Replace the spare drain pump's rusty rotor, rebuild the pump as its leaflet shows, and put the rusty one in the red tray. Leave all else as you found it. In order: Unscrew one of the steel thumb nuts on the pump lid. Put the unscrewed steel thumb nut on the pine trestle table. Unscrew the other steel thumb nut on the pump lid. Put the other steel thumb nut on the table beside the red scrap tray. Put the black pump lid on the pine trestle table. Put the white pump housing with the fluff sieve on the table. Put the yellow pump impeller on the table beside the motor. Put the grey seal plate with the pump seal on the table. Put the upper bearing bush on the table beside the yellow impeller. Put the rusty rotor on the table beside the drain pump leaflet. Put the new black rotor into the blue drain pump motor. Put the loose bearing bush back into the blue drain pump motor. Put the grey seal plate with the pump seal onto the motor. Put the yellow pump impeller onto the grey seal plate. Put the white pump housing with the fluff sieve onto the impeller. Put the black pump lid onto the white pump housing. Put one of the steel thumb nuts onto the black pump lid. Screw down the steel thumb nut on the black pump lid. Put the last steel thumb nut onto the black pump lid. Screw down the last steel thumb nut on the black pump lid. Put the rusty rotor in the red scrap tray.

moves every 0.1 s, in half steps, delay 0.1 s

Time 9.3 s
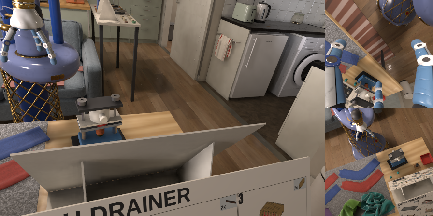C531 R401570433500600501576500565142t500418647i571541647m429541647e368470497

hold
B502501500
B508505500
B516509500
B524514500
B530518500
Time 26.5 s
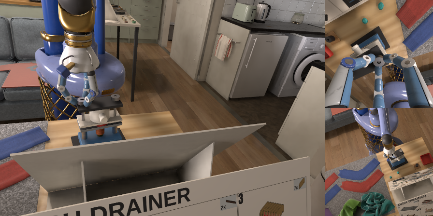C531 R457577381500600501411499546020t500482646i515510646m484508646e448479454

R500500500502378500500
R500500500500380500500
R500500500500380500500
R502500500502380500500
R502500500502380500500
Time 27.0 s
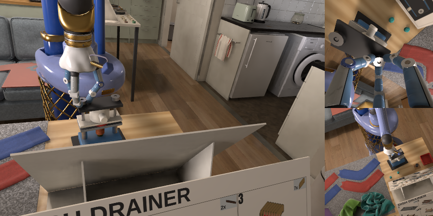C531 R457577381500600500420500441020t500482646i515510646m484508646e442478452

R502500500502378500500
R502500501500378500500
R502500501502378500500
R502500501502380500500i490490494m513495494
R502500501502380500500
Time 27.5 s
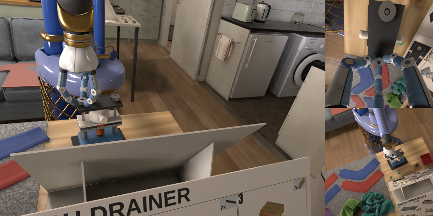C531 R457577381500600501519501402020t500483646i515510646m484508646e438478451

R500500502500380500500
R500500502500378500500
R500500502502378500500
R500502502502378500500
R500502502502380500500
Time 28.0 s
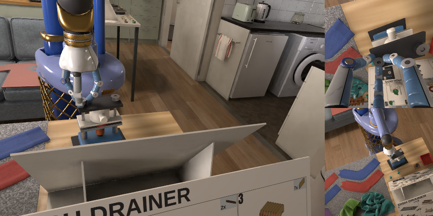C531 R457577381500600501596500474020t500482646i515510646m484509646e434478450

R501500504500380500500
R500502502500380502500
R500502502502378501500
R500502502502378500500
R499502502502380500500
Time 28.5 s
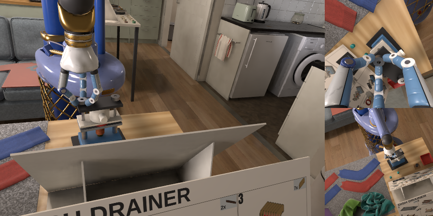C531 R457576381500600501566500576020t500482646i515509646m485508646e430478448

R499502502500380500500
R498502500500388500500
R498502500502414500500
R500502500502438500500
R500504502502446500500e463508484
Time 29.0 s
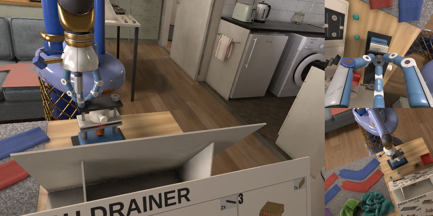C531 R457576381500600501472499596020t500482646i516509646m485509646e425479447

R500506502502448500500e426522467
R498504500500462500500e424526465
R500502500500482500500
hold
hold
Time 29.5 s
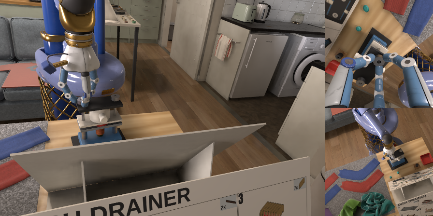C531 R457576381499600501446499584019t500482646i516509646m486509646e413482441

R500504500500504498500t500507497i491494496m508496496e493504496
R500502500500514500500t500503499i497498499m503498499e488506495
R498502500500554500500t500499500i501500500m499500500
R500500500500596500500t500499500i501501500m499500500
R500496500500618500500t500498500i501501500m498501500
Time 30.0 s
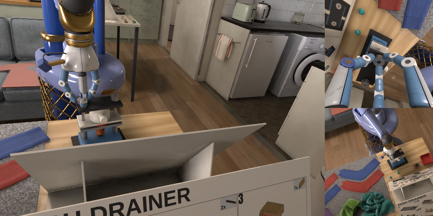C531 R457576381500600500481500598023t500480647i518509647m485509646e414482442

R500494500500622500500t500498500i502502500m498501500
R498492500500620500500t500495499i504503499m495503500
R500490500500620500500t500494499m494503500
R500492498498620500500t500496500i503503500
R500494500500620500500
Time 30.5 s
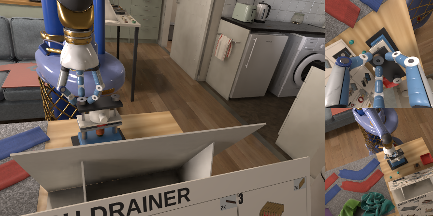C531 R457574381500600501579500561034t500474646i522512646m479512646e421479446

R500496500500620500500
R500498500500620500500
R500500500500622500500i501500500
R500500500500620502500
R500500500500620502500
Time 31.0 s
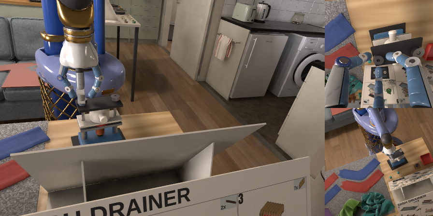C531 R457574381500600501590500455036t500474647i523513646m478513646e426478448

R500500500500620500500
R498500500498618500500
R500500500498620500500
R500500500500620500500
R500498500500620500500
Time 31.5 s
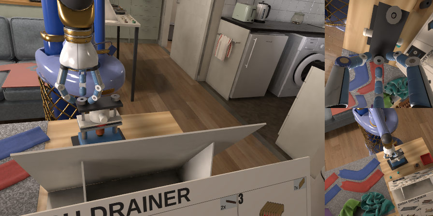C531 R457574381500600501511501401036t500474647i523513646m478513646e430477449

R500498500498620500500e507500504
R500498500498622500500
R500500500500620500500
R500500500500620500500
R500504500498620500500
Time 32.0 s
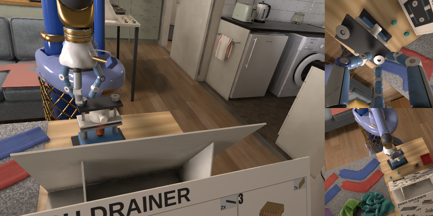C531 R457574381500600501410500456036t500474647i523513646m478513646e434477451

R500506502498620500500t500502500i498499500m501500500
R500506502500620500500t500503499i496498499m503498499
R500506500500622500500t500502500i499499500m501499500
R500506498498620500500t500503499i497498499m503498499
R500508500498614500500t500500501i500500501m499501501
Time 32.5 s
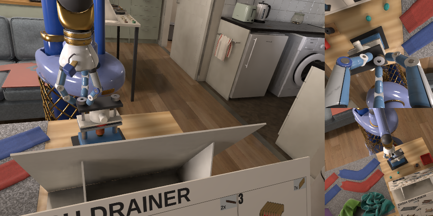C531 R457576381500600501415500552032t500476646i521512646m479512646e438478451

R500504500500590500500
R500502500500564500500m499501501
R500500500500550500500t500499500
R500500502500548500500e546506509
R498500500500544502500t500504500i497498500m502499500e580516517
